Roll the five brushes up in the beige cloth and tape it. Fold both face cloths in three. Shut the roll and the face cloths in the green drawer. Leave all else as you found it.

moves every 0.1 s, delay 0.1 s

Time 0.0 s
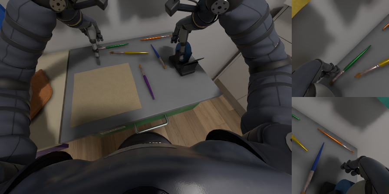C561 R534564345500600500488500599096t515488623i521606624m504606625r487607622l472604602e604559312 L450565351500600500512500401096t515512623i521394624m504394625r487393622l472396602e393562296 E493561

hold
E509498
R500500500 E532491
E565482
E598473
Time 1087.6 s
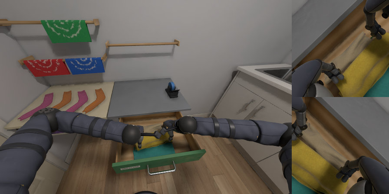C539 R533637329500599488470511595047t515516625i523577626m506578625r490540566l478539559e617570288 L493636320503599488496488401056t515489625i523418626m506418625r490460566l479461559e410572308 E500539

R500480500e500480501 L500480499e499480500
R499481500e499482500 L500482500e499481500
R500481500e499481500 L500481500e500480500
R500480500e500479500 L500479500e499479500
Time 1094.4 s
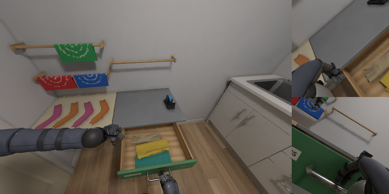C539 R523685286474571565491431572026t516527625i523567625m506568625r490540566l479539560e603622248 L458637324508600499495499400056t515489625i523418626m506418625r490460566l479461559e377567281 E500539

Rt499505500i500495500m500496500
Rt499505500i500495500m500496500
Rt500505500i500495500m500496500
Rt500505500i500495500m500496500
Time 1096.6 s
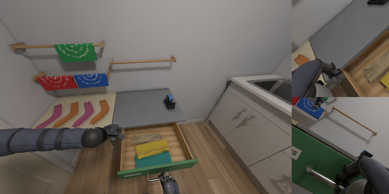C539 R523686287474571565491431572000t515541624i524557625m506554624r490541557l478541552e602622248 L458636324508600499495499400056t515489625i523418626m506418625r490460566l479461559e377567281 E500539

R499498503
R499497506i497490496r500502499
R499497509
R499497512t503523489i498492497m500497498
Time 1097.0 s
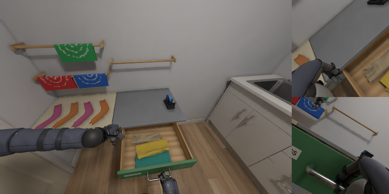C539 R523686288474571565490431572000t515541624i522554624m506551623r490543556l478541551e602622249 L458636324508600499495500400056t515489625i523418626m506418625r490460566l479461559e376567281 E500539

R498497515
R498497517
R498497520t502523490
R497497521
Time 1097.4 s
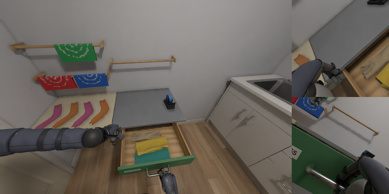C539 R522686295474571565490431572000t515541623i522554624m506551623r490543556l478541551e601622251 L458636324508600499495500400056t515489625i523418626m506418625r490460566l479461559e376567281 E500539

R497496523
R497496523
R497497522i499493497m500497499e498498513
R497497522
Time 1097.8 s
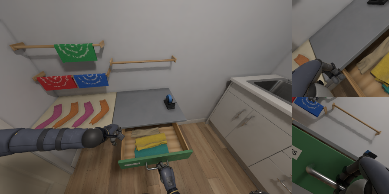C539 R521686303474571565490431572000t515541623i522554624m506551623r490543556l478541551e600622255 L458636324508600499495499400056t515489625i523418626m506418625r490460566l479461559e376567281 E500539

R497497523
R498496523
R498496522m499495497
R497496522
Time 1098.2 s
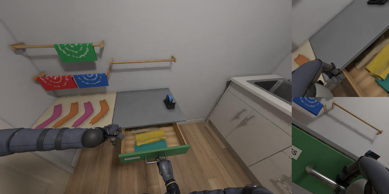C539 R520686312474571565490431572000t515541623i522554624m506551623r490543556l478541551e599621259 L458636324508600499495499400056t515489625i523418626m506418625r490460566l479461559e377567281 E500539

R497497523
R498497523
R498496523
R498496523e496497513
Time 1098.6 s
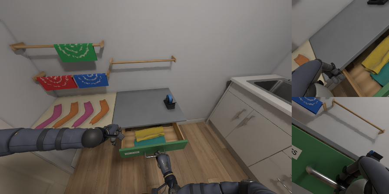C539 R518686320474571565490431572000t515542623i522554624m505550622r490543556l478541551e597621262 L458636324508600499495500400056t515489625i523418626m506418625r490460566l479461559e377567281 E500539

R498496523e495497513
R498496523e495497511
R498496522e495498510
R498496522e495498510
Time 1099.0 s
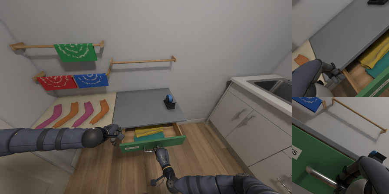C539 R517686329474571565490431572000t515542623i522554624m505550622r490543556l478541551e595620267 L458636324508600499495500400056t515489625i523418626m506418625r490460566l479461559e377567281 E500539

R498496523e495498510
R498496523t502522490e494498510
R498496522e494498510
R498496520i499494498
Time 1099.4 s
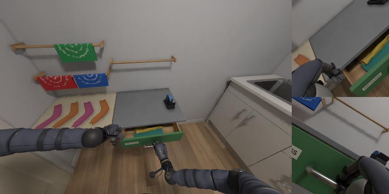C539 R516686337474571565490431572000t515542623i522554624m505550622r490543556l478541551e592620270 L458636324508600499495499400056t515489625i523418626m506418625r490460566l479461559e377567281 E500539

R499496518501501500500
R499496516
R499496516501500500500
R499496516501500500500
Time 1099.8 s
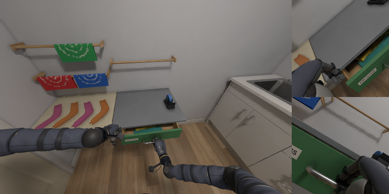C539 R515686344474571566490430571000t515542623i522554624m505550622r490543556l478541551e589620273 L458636324508600499495499400056t515489625i523418626m506418625r490460566l479461559e377567281 E500539

R499496516
R499496516502500500500
R499496516t501522490
R499496516
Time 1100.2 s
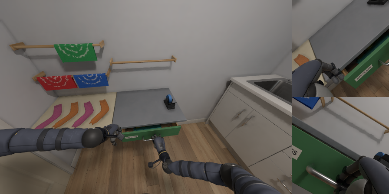C539 R515686349473570567490429570000t515542623i522554624m505550622r490543556l478541551e587620275 L458636324508600499495499400056t515489625i523418626m506418625r490460566l479461559e377567281 E500539

R499496515501501500500
R499497514
R500497511
R500496508501500500500i499493497m500495497
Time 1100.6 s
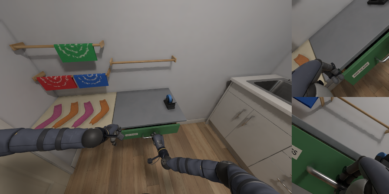C539 R514686354474569567491429570000t514543623i522554624m505550622r490543556l478541551e584620277 L458636324508600499495499400056t515489625i523418626m506418625r490460566l479461559e377567281 E500539

hold
R501496504
hold
Rt501522490
hold
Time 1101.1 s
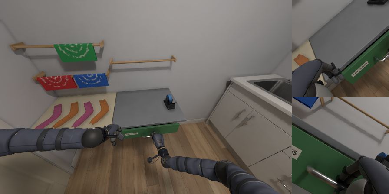C539 R514686355474569567490429569000t514543623i522553624m505550622r490543556l478541551e583620277 L458636324508600499495499400056t515489625i523418626m506418625r490460566l479461559e377567281 E500539

R501496503
R501496504
R500496506
R500496508501501500500
R500497509i499494498
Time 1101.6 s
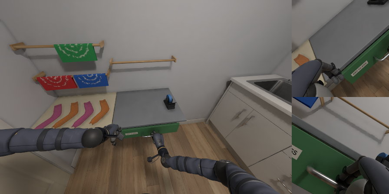C539 R514686356474569568491428569000t514543623i522553624m505550622r490543556l478541551e582620277 L458636324508600499495499400056t515489625i523418626m506418625r490460566l479461559e377567281 E500539

R500497510502500500500
R499497510
R499497509
R500497509501500501500e496497507
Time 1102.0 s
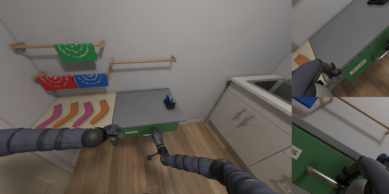C539 R513687359474568569490427568000t514543623i522553624m505550622r490543556l478541551e580620279 L458636324508600499495499400056t515489625i523418626m506418625r490460566l479461559e377567281 E500539

R500497508
R500496507501501500500
R500497505
hold
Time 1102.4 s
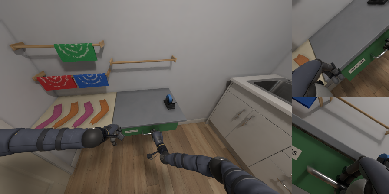C539 R513687361473567570491426567000t514543623i522553624m505550622r490543556l478541551e578620280 L458636324508600499495499400056t515489625i523418626m506418625r490460566l479461559e377567281 E500539

hold
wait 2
R500497503
R500497504
R500496504
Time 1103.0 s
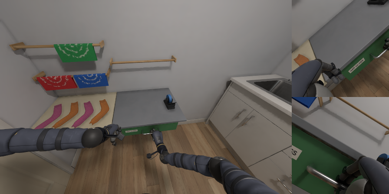C539 R513687362473567570491426567000t514543623i522553624m505550622r490543556l478541551e578620280 L458636324508600499495499400056t515489625i523418626m506418625r490460566l479461559e376567281 E500539

R500496505
R500497505501500500500
R500497505
R500496505
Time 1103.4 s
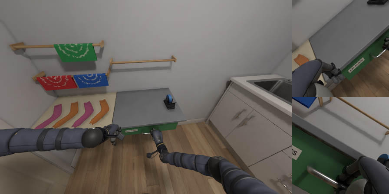C539 R513687363473566570491426567000t514543623i522552624m505550622r490543556l478541551e577620281 L458636324508600499495499400056t515489625i523418626m506418625r490460566l479461559e377567281 E500539

Ri499493497
hold
R500496504
hold
R501496504
hold
Rt500516493i499496498m500496498
Rt500506498i500499499m500499499
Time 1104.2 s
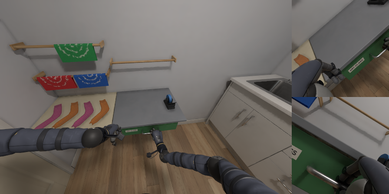C539 R513687363473566570491426567000t514543623i522551623m505550622r490543556l478541551e577620281 L458636324508600499495499400056t515489625i523418626m506418625r490460566l479461559e377567281 E500539

Rt500499500i500501500m500501500
Rt500499500i500503500m500502500
R501498502t500499499i500504500m500504500
R501499501t500499499i500505501m500505501
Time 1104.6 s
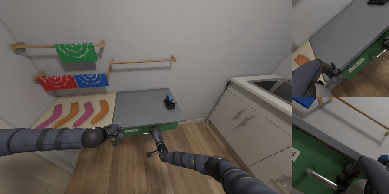C539 R513686364473566570491426566000t514537624i522553623m506551622r490543556l478541551e577620281 L458636324508600499495500400056t515489625i523418626m506418625r490460566l479461559e377567281 E500539

Rt501489500i501513502m500514502r500498504l500499504
Rt501486500i501512502m500513503l500499503
Rt501487500i501510501m501511502r500498507l501498506
Rt500496500r500499504l500500503
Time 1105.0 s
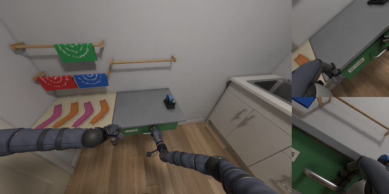C539 R513686364473566570491426566026t515524624i524566625m506564624r490541560l478540555e577619281 L458636324508600499495500400056t515489625i523418626m506418625r490460566l479461559e377567281 E500539

Rm501506501r500500504l500500503
Rm500507502r500500502l500500502
Rm500507502r500500502
R500500500m500507502r500500502
R500500499m500508502l501500501
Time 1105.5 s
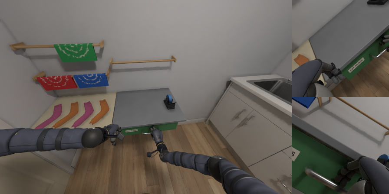C539 R513686364473566570491426566028t515524624i524568625m506566625r490541565l478540558e577620281 L458636324508600499495500400056t515489625i523418626m506418625r490460566l479461559e377567281 E500539

R500500499
R500500499r500499500
R501500499
R501501498
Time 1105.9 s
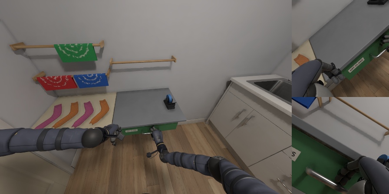C539 R513686363473566570491426566030t515524624i524568625m506571626r490540566l479540559e578620281 L458636324508600499495500400056t515489625i523418626m506418625r490460566l479461559e377567281 E500539

R500501497m501502500
R500501497
Rm500497499
R500500498m499496499
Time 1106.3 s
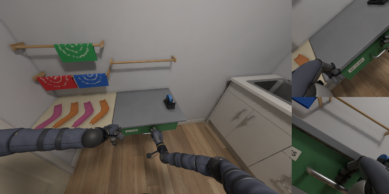C539 R513686362474566570491426566031t515524624i524568625m507573626r490540566l479540559e578620280 L458636324508600499495499400056t515489625i523418626m506418625r490460566l479461559e377567281 E500539

R500500498
Rm500498500
hold
hold
R501499498
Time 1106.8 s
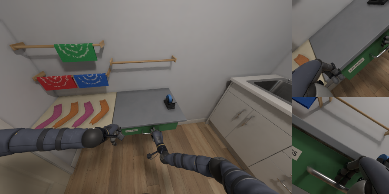C539 R513686361473566570491426566029t515524624i524568625m506569625r490540566l479540559e578620280 L458636324508600499495499400056t515489625i523418626m506418625r490460566l479461559e377567281 E500539

R501498497
R502496496
R502494495
R502493493
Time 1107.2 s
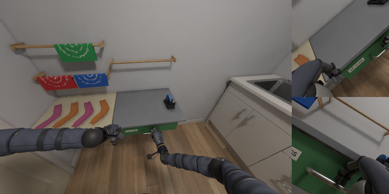C539 R513685360474566570491426566029t515524624i524568625m506569625r490540566l479540559e580620280 L458636324508600499495499400056t515489625i523418626m506418625r490460566l479461559e377567281 E500539

R503492492
R503492492
R503492493
R503493493
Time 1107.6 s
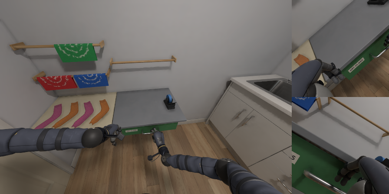C539 R515682357474566570491426566029t515524624i524568625m506569625r490540566l479540559e586619278 L458636324508600499495499400056t515489625i523418626m506418625r490460566l479461559e377567281 E500539

R503494494
R502496495
R501497497
hold
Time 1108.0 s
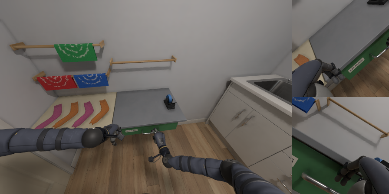C539 R516679354474566570491426567029t515524624i524568625m506569625r490540566l479540559e589618277 L458636324508600499495499400056t515489625i523418626m506418625r490460566l479461559e377567281 E500539

hold
hold
R501498497499500500500t500491500i500510500m500509500 Lt500509500i501491500m500491500
R503496494498499499500t500483500i500518500m500518500 Lt500517500i501483500m500483500
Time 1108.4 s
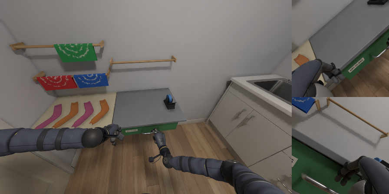C539 R516679354473566570491426567033t515523624i524571625m506571625r490540566l479540559e589618277 L458636324508600499495499400060t515491625i523415626m506415626r490460566l479461559e377567281 E500539

R506493491497498499500t500476500i500524500m500523500 Lt500519499i500482500m500478500
R508490488496498499500t501478501i500525500m500526500e519489499 Lt500515498
R509489485495498498500t501483500m500520500 Li500493498
R509488484495497498500t500488498 Li500496499
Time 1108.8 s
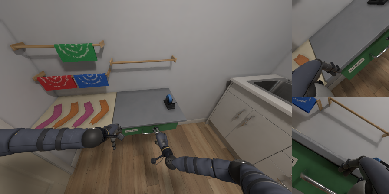C539 R519675348473571565488431571092t515495625i524602626m507602626r490540566l479540559e597614276 L458636324508600499495500400096t515512623i524397625m506394626r490460566l479461559e377567281 E500539

R509488484495497498500t500493498i500504499
R510488484495497498500
R510488484494497499500
R511487485493498499500
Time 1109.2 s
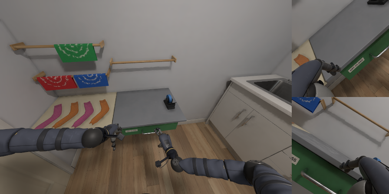C539 R523670341473577558483437576096t515488623i524604625m507606626r490540566l479540559e606608273 L458636324508600499495499400096t515512623i524394624m506394626r490460566l479461559e377567281 E500539

R513486487493498498500
R514485488492498497500e521478499
R514485488491497497500e520475500
R515484489491497498500
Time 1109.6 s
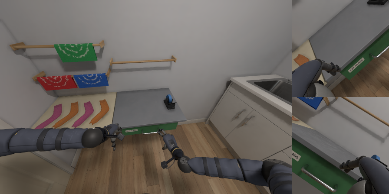C539 R529664335474584547478447582096t515488623i524605625m507606626r490540566l479540559e615599272 L458636324508600499495499400096t515512623i524394624m506394626r490460566l479461559e377567281 E500539

R515484489490498498500
R515485489490498497500
R514486489491498497500
R513487490492498498500
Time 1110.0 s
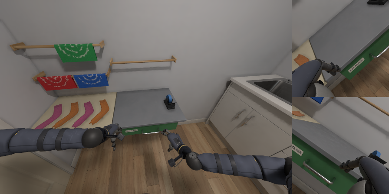C539 R536658330476591534474460588096t515488623i524605625m507606626r490540566l479540559e623589269 L458637324508600499495500400096t515512623i524394624m506394626r490460566l479461559e377567281 E500539

R509490493494498499500
R506493495496499499500
hold
hold
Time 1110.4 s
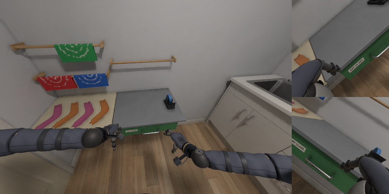C539 R538655327477593528472466590096t515488623i524605625m507606626r490540566l479540559e626584268 L458637324508600499495500400096t515512623i524394624m506394626r490460566l479461559e377567281 E500539

hold
hold
hold
hold
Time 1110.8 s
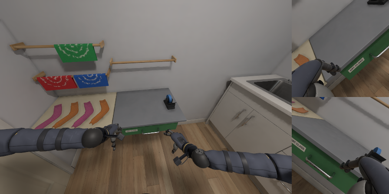C539 R538655327477593528472466590096t515488623i524605625m507606626r490540566l479540559e626584268 L458637324508600499495499400096t515512623i524394624m506394626r490460566l479461559e377567281 E500539

hold
hold
hold
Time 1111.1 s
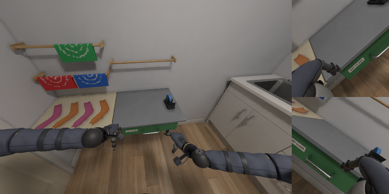C539 R538655327477593528472466590096t515488623i524605625m507606626r490540566l479540559e626584268 L458637324508600499495500400096t515512623i524394624m506394626r490460566l479461559e377567281 E500539

hold
hold
hold
hold
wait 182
done
